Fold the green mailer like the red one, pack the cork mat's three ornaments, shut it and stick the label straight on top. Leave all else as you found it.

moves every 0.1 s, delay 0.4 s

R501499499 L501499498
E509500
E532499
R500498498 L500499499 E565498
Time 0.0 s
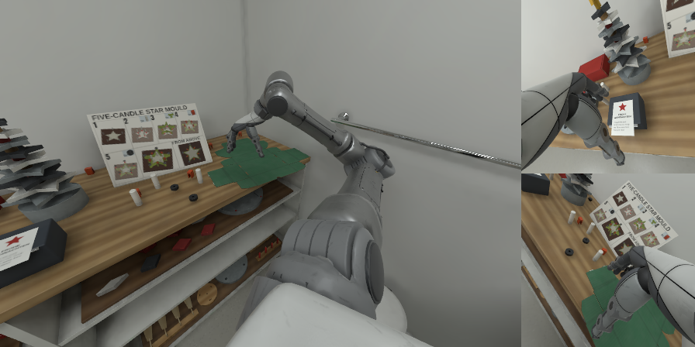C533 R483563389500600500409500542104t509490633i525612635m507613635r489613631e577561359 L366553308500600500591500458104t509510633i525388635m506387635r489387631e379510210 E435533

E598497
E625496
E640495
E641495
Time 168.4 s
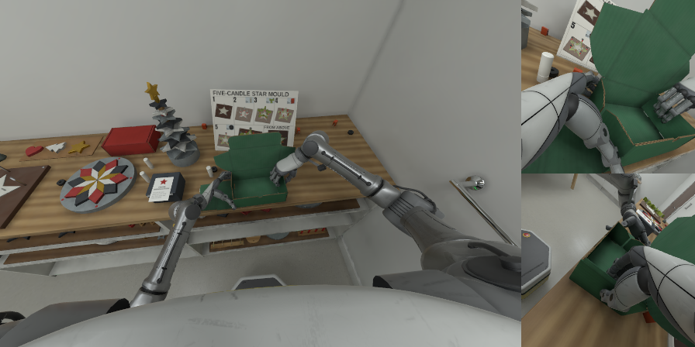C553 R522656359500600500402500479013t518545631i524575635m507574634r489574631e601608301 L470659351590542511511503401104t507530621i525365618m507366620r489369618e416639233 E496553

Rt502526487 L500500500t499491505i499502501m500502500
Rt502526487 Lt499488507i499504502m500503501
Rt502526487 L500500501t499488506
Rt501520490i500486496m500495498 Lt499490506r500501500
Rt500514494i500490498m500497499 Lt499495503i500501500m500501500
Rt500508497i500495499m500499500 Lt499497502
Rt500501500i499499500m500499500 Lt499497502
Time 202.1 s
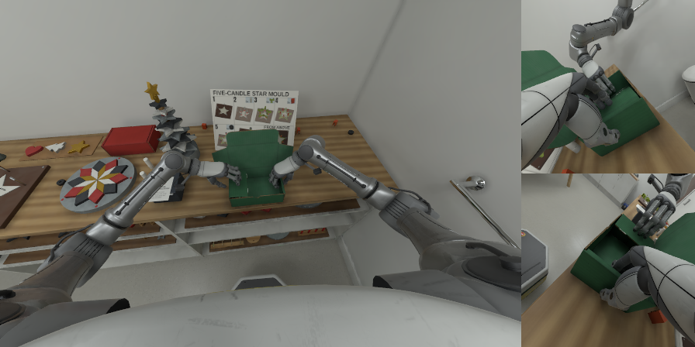C553 R520661360500600500402500482004t518546632i525566634m507565633r490564630e599610300 L465650352538592503408538491053t513482634i524413636m506412635r489410631e382615274 E496553

Rt493528486 L500507499500500505500t500494499i500505500m500503500r500507500
Rt493528486 L499505499499501507500t500493499
Rt493528486 L498504499499501507500t500494499i499505499m500503499r500504500
Rt493528486 L498504499500500507500t500496499i499505499m500503499r500503500
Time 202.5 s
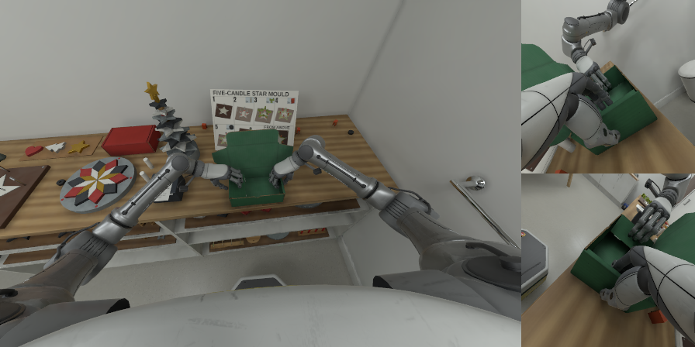C553 R520661360500600500402500482004t518546632i525566634m507565633r489564630e599610300 L466654353534594503406534492049t513481634i525416635m506415635r488415631e384616275 E496553

Rt493528486 L499503499500500507500t500497500m500503500r500501500
Rt493528486 L499502499500500507500t500498500i500504500r500501500
Rt493528486 L499501499499501507500t500497500i500504500m500502500r500501500
Rt493528486 L499501499499501507500t500496500i500505500m500503500
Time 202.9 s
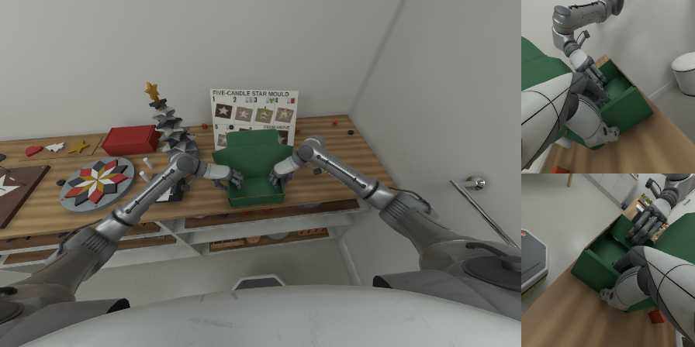C553 R520661360500600500402500482004t518546632i525566634m507565633r489564630e599610300 L465657352526597502404526493039t515474633i525419635m506418635r488421631e384615277 E496553

Rt493528486 L500501499500500507500t500494499i500506499m500503499r500502500
Rt493528486 L500501499500500507500t500494499i500507499m500504500
Rt493528486 L501501499500500506500t500493499i499507499m500504500r500502500
Rt493528486 L501500499500501504500t500494499i499507499r500502500
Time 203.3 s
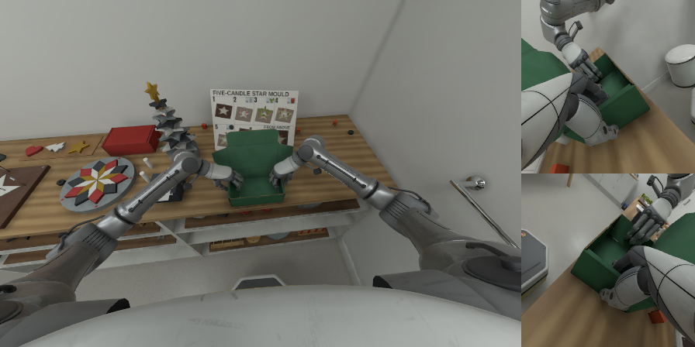C553 R520661360500600500402500482004t518546632i525566634m507565633r489564630e599610300 L464658353516599501401516493033t515471633i525421635m506421635r489423631e385613279 E496553

Rt493528486 L501500499500500504500t500493498i499507499m500504499r500502499
Rt493528486 L501500499500500504500t500493498i500507499m500504499r500502499
Rt493528486 L502500499500500504500t500492497i500507498m500504499r500502500
Rt493528486 L502499499500500503500t500490497i500507498m500503499r500501500
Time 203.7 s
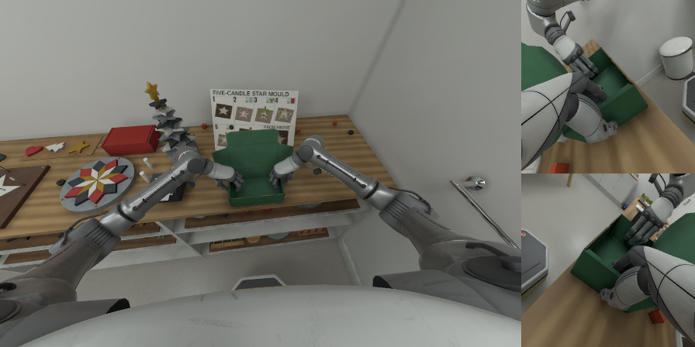C553 R520661360500600500402500482004t518546632i525566634m507565633r489564630e599610300 L464659352507600501400507493021t516463632i524427635m506425635r489425631e385612282 E496553

Rt493528486 L502498499t500489497m500503500r500501500
Rt493528486 L501496499500501499500t500488497i499506499r500502500
Rt493529486 L500495499500501495500t500488496i499506499m500503500
Rt493529486 L500495499500500491500t500486495i499508498m500503499
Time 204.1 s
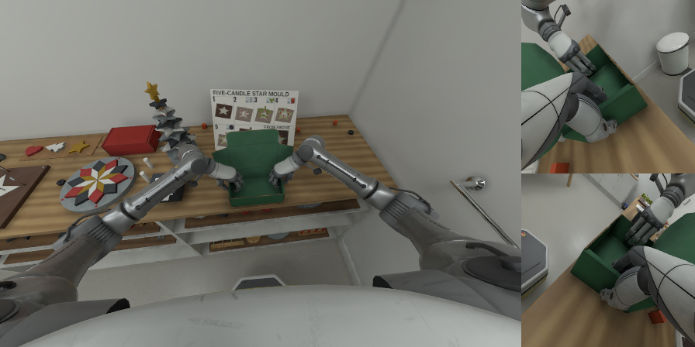C553 R520661360500600500402500482004t518546632i525566634m507565633r489564630e599610300 L464659352501600500400501493014t517461632i524432634m506430634r489427631e386612284 E496553

Rt493529486 L499496499501500489500t500485494i499510497m500504499r500502500
Rt493529485 L500497499501500491500t500484494r500502500
Rt493529485 L502499499500500497500t500484494i499508498m500503500r500503499
Rt493529485 L503501499500500505500t500483493i499509497m500503499
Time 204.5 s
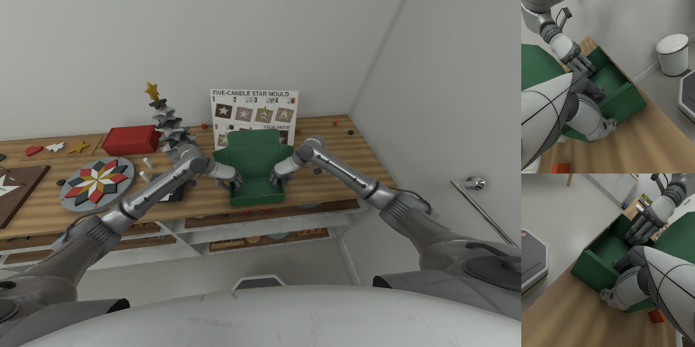C553 R520661360500600500402500482004t518546633i525566634m507565633r489564630e599610300 L464658352505600500400505494009t517459632i524434634m506433634r489429631e386611284 E496553

Rt493529485 L504502500500500510500t500481493i499511497m500504499r500502500
Rt493529485 L504502500499500511500t500480491i499512496r500501500
Rt493529485 Lt501478491i499512496m500505499r500501500
Rt493529485 Lt501476489i498513495m500506498r500502500
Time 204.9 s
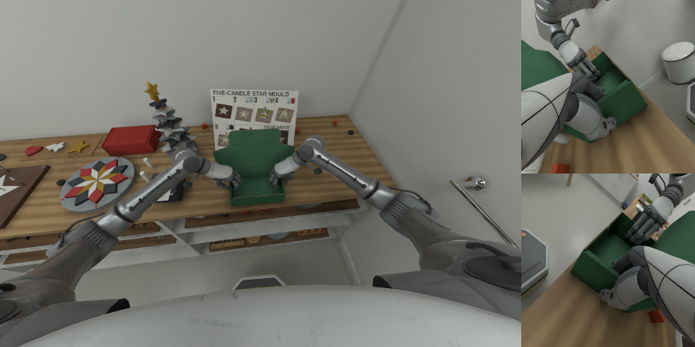C553 R520661360500600500402500482004t518545633i525565634m507565633r489564630e599610300 L464658352512599501401512494005t518457631i524436634m506436634r489432630e385612281 E496553

Rt493529485 Lt501475488i498514495
Rt493529485 Lt501473488i498515495m500506498r500502500
Rt492528486r500497499 L502499500t502472486i498515494m499507497r500503499
R499499499t492527487i498486495 L501500504t502471486i498516494
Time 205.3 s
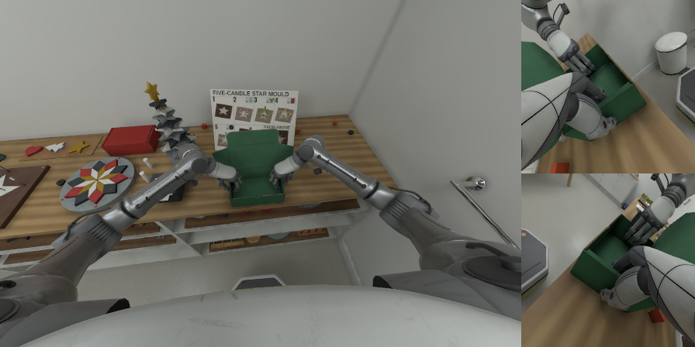C553 R520661360500600500402500482003t518545633i525566634m507565633r489564630e599610300 L464659352500600500400500494004t517457632i524437634m507437634r489434630e386611285 E496553

R499498499t494516493i499492497m500495498r500498500 L501500506501501500500t502470485i498517493m499508497
Rt499503499i500498500m500499500r500499500 Lt502469484m500508497
R498497499t500499500i500500499m500501500r500501500 L501500501t502469484
Ri500501500 Lt502469484
R499496499t500502499i500500499 Lt502469484
R500493499i500501500r500501500 Lt502469484
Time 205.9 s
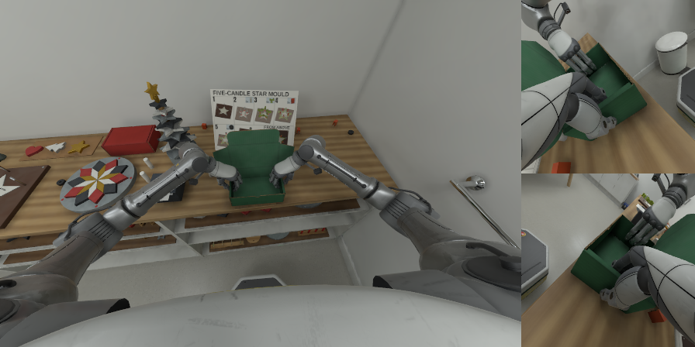C553 R520661360500600500402500482004t518545633i525566634m507565633r489564630e599610300 L464659354500600500400500494003t517457632i525438635m506437634r489437630e387611286 E496553

R500486499t500501499i500503500m500503500r500503500 Lt502469484r500501500
R499474499500501500500t499493500i500507501m500508501r500508500 Lt502469484
R498465499t499495500i500504501m500504501r500504501 Lt502469484
R497463499500501500500t498489500i500506501m500506501r500506501 Lt502469484r500502500
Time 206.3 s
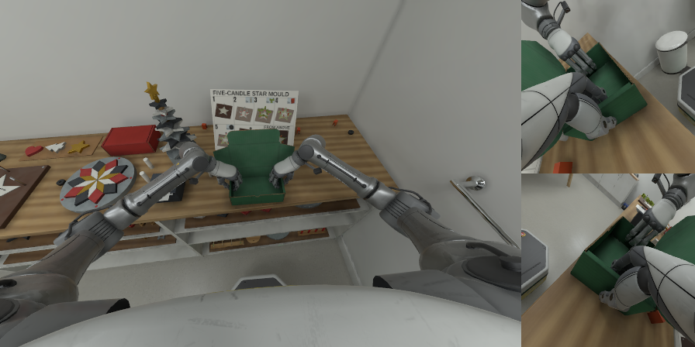C553 R520660360500600500402500482009t517541634i525567634m507566633r489564630e599610300 L464659354500600500400500494003t517457632i526438635m506437634r489437630e387610286 E496553

R495468496500504500500t499492501 Lt502469484
R489479487500510500500t499491501i500507501m500507501r500507500 Lt502469484m500508496
R483488480500515500500t499491500i500509500m500509500r500509500 Lt502469484i496517493r500503499
R480492477500517500500t498490500i500511500m500511501r500511500e493518485 Lt501469484
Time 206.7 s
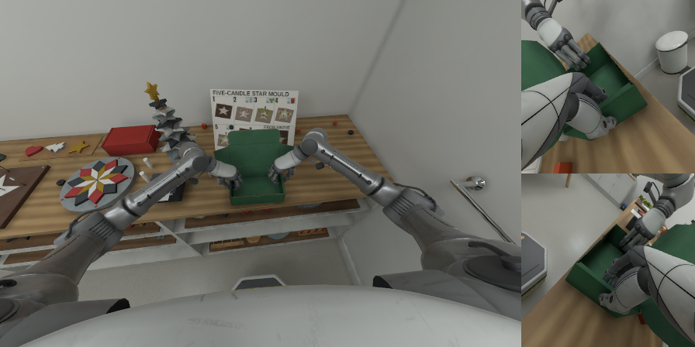C553 R519650360500600500401500483019t516537633i525572635m507571634r489570630e601607302 L464659354500600500400500494003t517457632i526438635m506437634r489436630e387610286 E496553

R479492477500517500500t498489500i499511500m500512500r500511500 Lt501469484
R479493477500516500500t498489500i499511500m500511500r500511500 Lt501469484
R480493478500516500500t498489500i500511500m500511500r500511500 Lt501469484
R480493478500517501500i500507500m500506500r500507500 Lt501469484m499509496
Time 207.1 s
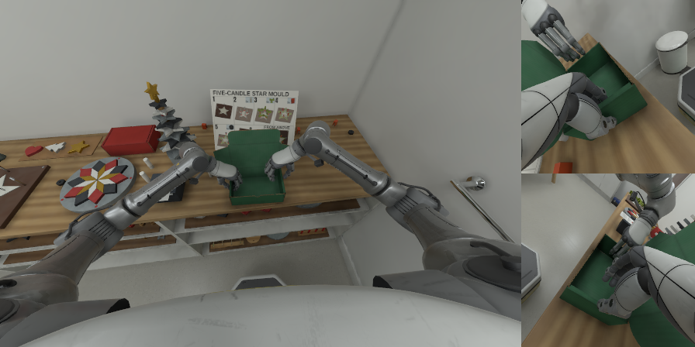C553 R515641355500600500400500496037t515526634i525580636m507579635r489578631e602607301 L464659354500600500400500494003t517457632i526438635m507437634r489437630e387610286 E496553

R479493478500517501500i500502500r500502500 Lt501470484
R476494477500517500500i500499500m500499500 Lt501470484
R472496478500516499500i500498500m500498500 Lt501470484
R467500478500516500500i500497500 Lt501470485
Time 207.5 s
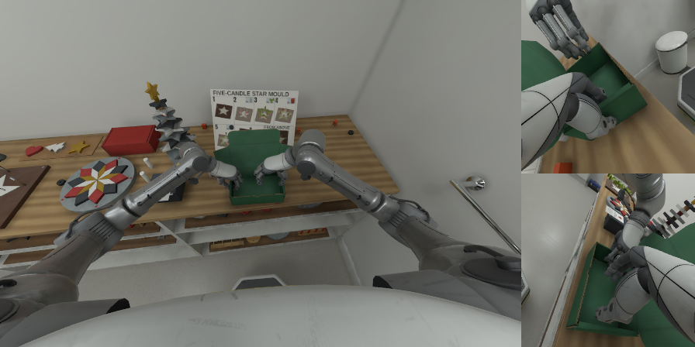C553 R506638346501600500402501521065t512512634i525594636m507593635r489592631e598615295 L464659354500600500400500495003t517457632i525437635m507437634r489437630e387610286 E496553

R462504480500515500500 Lt501470485
R459508483500513500500 Lt501470485
R461511490501510500500 Lt501470485
R467513500 Lt501470485
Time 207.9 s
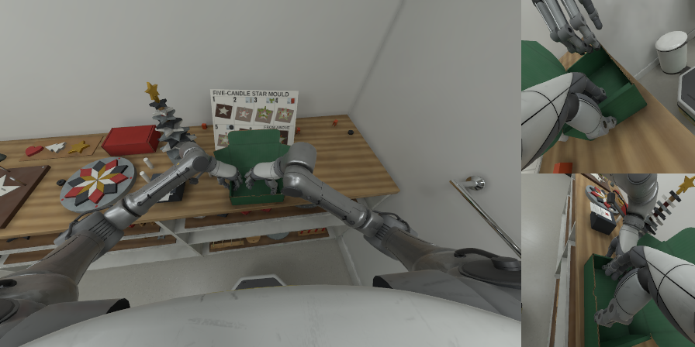C553 R496635337500600500411500545071t512508634i525596636m507595635r489594631e587623290 L464659354500600500400500495003t518457632i525437635m507437634r489437630e387610286 E496553

R477512505500501500500 Lt501470485
R490506504500500500500 Lt500470485
Lt500470485
R501499500 Lt500470485
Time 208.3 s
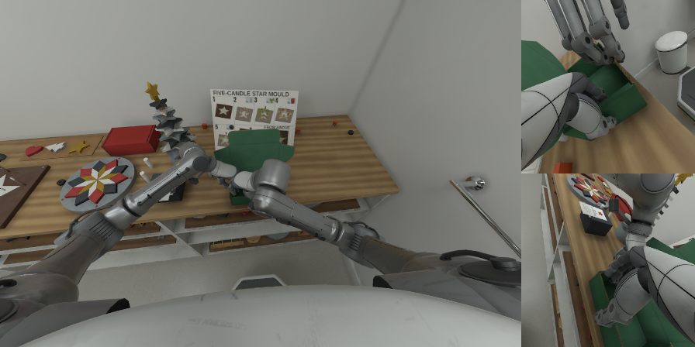C553 R479639331500600500421500562070t512508634i525594635m507594635r489594631e570631286 L465659354500600500400500495003t518457632i525437635m507437634r489437630e387610286 E496553

Lt500470485
R501501501 Lt499474488i498514494m499508496
R501504505500502500500 Lt498478491i498512496m499507497r500502500
R502508507500503500500 Lt498481492i498511496m500506497r500501500
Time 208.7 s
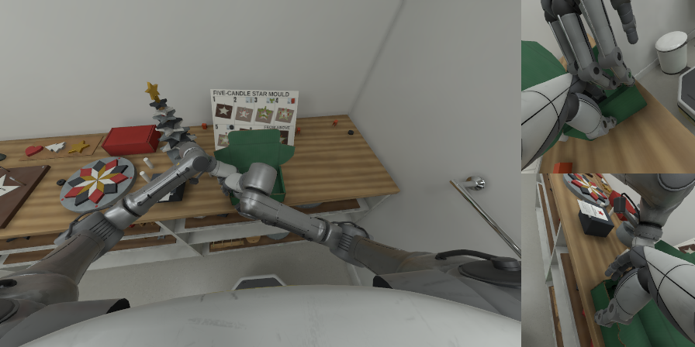C553 R473642332501600500422501563070t512508634i525594635m507594635r489594631e564631286 L465659354500600500400501495003t518457632i525437635m507437634r489437630e387610286 E496553

R502511504 Lt497482493i498510497
R503516502 L501500500t497484493r500502499
R503518502 L501502501501501501500t497485494i499509497m500505498
R504518502r497500501 L501503503501502502500t497485494i499508497
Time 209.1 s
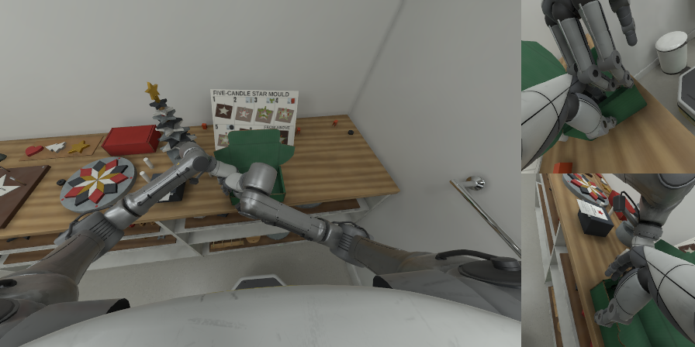C553 R473643333500600500423500563070t512508634i525594635m507594635r489594631e564631286 L464659354500600500400500495004t517457633i525437635m506437634r489437630e387610286 E496553

L502505504502502503500t496486495r500501500
R504515501m499501503r497500501 L502506505502502503500t496486495
Rr497500500 L501505504502501503500t496486494
R503513501m499501505 L501504503502500504500t496485494i499507498m499504499
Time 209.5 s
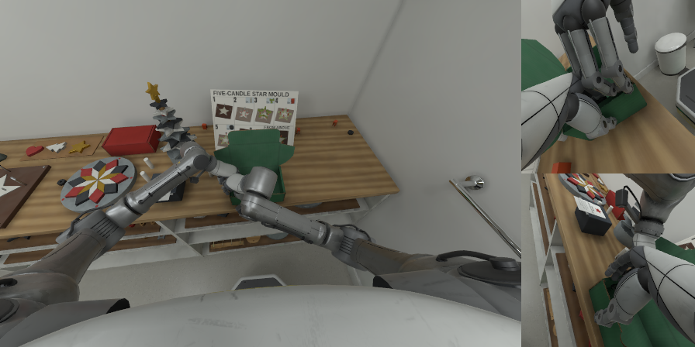C553 R473646335499600504423497564069t512508634i525594635m507593634r491594631e566632285 L464659355500600498400500495004t517457632i525437635m507437634r489437630e388610288 E496553

L501504503501500504500t496485494
Rm499502506 L501504503501500503500t496485495
R503514501r500503499 Lt496485494m500504498
L501503502t496485494
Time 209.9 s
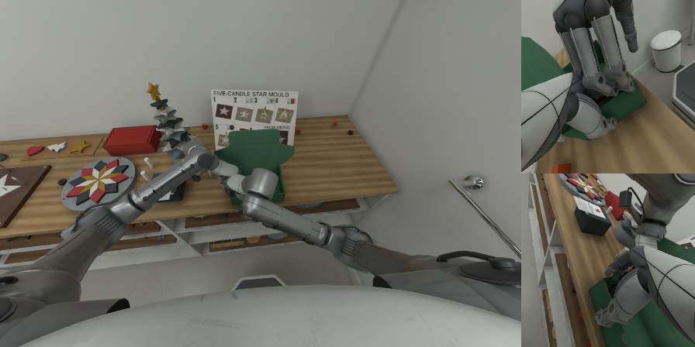C553 R473647336497600504423495564069t512508634i525594635m507593632r488594632e566632285 L465660357496600499400496497004t517458633i525437635m507437633r489437631e390610291 E496553

Rm499504506r501503499 Lt496485494
Rr501504500 Lt496485494
R504516500m499505506 Lt496485495
Rm499506505 Lt496485495
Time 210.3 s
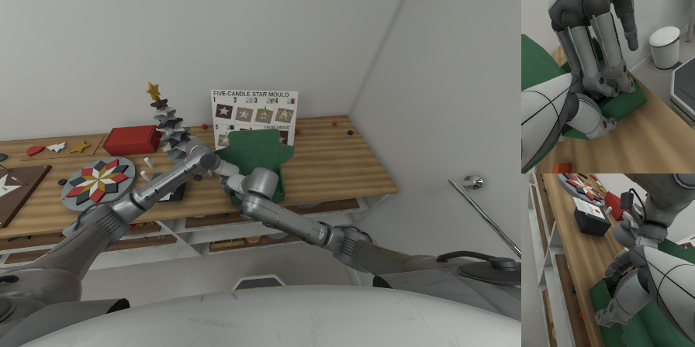C553 R473646336497600504424495564069t512508634i525594635m507592634r487593631e566632285 L465660357493600499400493497005t517458633i525437635m507437634r489437631e390609293 E496553

L501503502501500501500t496485495
Rm498507504 Lt496485494r500501500
Lt496485494
Rm498508504 Lt496485494
R503512501r500501499 L501502502501500500500t497478490i498511496m499506498r500502499
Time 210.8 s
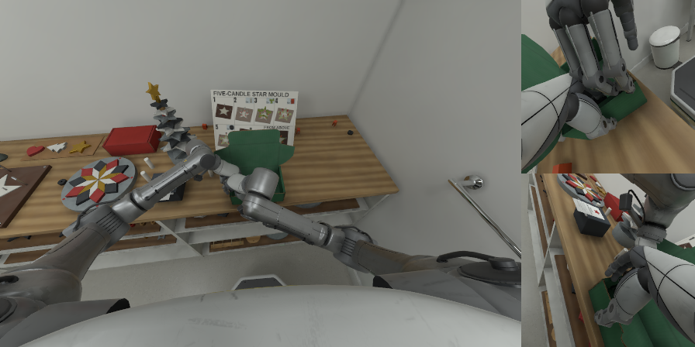C553 R473646336496600504424494564068t512508634i525594635m507592635r489595632e566632285 L465660357492600499400492497005t517458633i525437635m507437633r489437631e390609293 E496553

R502501501m498509504r500500499 L500501502501500498500t499469484i497516493m499508496r500503499
R505490499496502496500 L500500502501500495500t499468484
R516483493497505497500 L500499501501500494500t499469484i498517493m500509496
R520482491498506498500m501499499r500499501 L495498498501500495500t499470485
R511489497499506499500m502494497 L484498495t498470485r500504499
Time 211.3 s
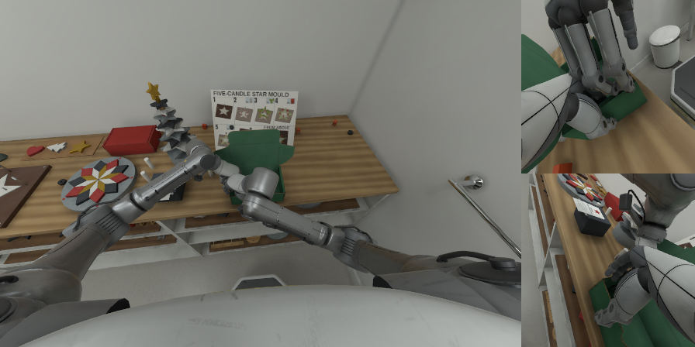C553 R473646336497600504424495564069t512508634i525594636m506593636r489595631e566632285 L465660357493600500400493497004t517458633i524437635m506438633r489438630e390609292 E496553

R498495506499505499500 L475499494t498470485
R492498512499505499500m501497498e493493516 L470499495500499500500t498470485
R491500514500505499500m500499499e497490520 L470500496t498470485
R492500513500505500500e495493515 L471500495500499500500t498470485
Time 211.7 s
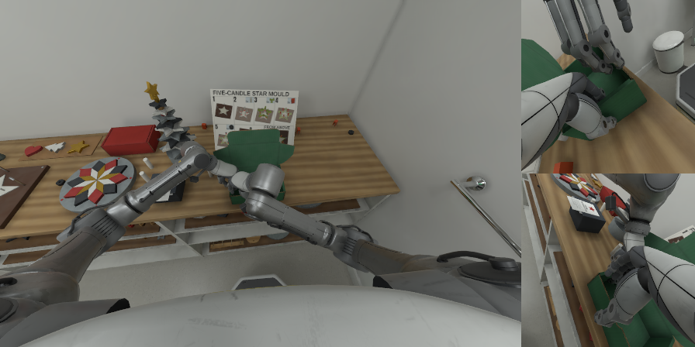C553 R479640333499600501428499569072t512508634i525594636m505599638r489595631e567632283 L463660356500600500400500497004t518457632i524437635m506437634r489438631e388610288 E496553

R493499511500506500500e493495511 L472499495t498470485
R493498511501506500500e496492515 L472499494t498470485
R493498511501505500500e498490517 L471499494500499501500t498471485
R493499512500505501500e497491516 L471499495t497471485
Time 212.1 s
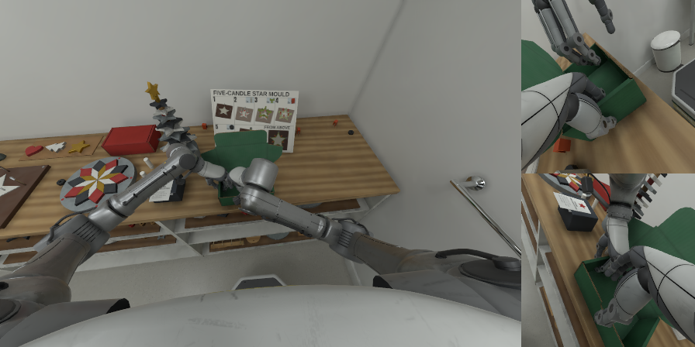C553 R476639338501600500433501575070t512508634i525594635m507594636r489594632e565630288 L451660354501600500400501496003t518457632i524437635m506437634r488438631e381608283 E496553

R493499512500505501500e497490517 L472500495500499500500t497471485
R493499512500505500500e497489517 L472499495t497471485
R493499512500505500500e495489515 L476499495t497471485
R493499512501505500500e496488516 L487499497t497471485r500504499
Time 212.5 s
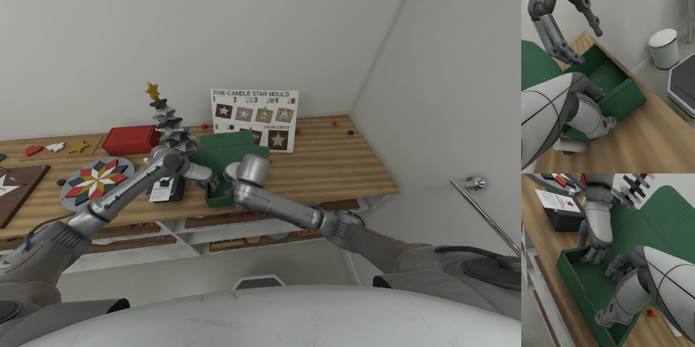C553 R472639343501600500440501580070t512508634i525594636m507594635r489594632e562627295 L438660352500600500400500495003t518457632i524436635m506437634r488438631e374605278 E496553

R495499510501504500500e498489516 L497500499499500501500t497471485
R498499505500503501500e499493510 Lt497471485
R500499501500501501500e500498503 L502499499t497471485r501505498
Lt497471485
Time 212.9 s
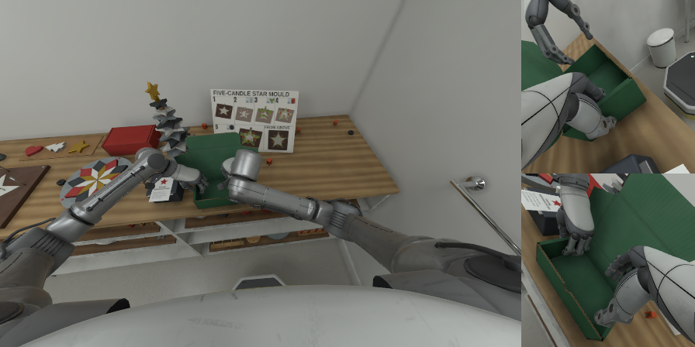C553 R469639349501600499446501584070t512508634i525594636m507594635r489594632e560622301 L427660351501600501400501494003t518456632i524436635m506437634r488438631e368602273 E496553

R501499498 Lt496471485
L501499499t496471485r500504499
Lt496471485
R503500499 Lt496471485
